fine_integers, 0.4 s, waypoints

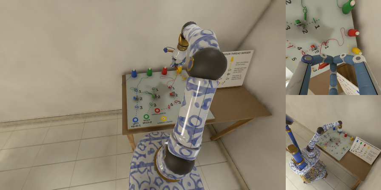R 612 -154 1011, 22 -1 -98, 64 -76 15, 0, tips 0 -8 133, 7 4 133, -7 4 133. Base. Head -6 51. Camera 15 142 1456, 62 -7 -78, -11 -99 0
61235,-15398,101143,28496,10568,3117,0,0,-781,13305,657,390,13254,-704,416,13318,0,0,0,-1133,8974

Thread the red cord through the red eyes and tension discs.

64259,-13061,103664,29493,8264,3765,0,0,-402,13086,261,184,12952,-207,19,12925,-20,10,-1,-1115,8973
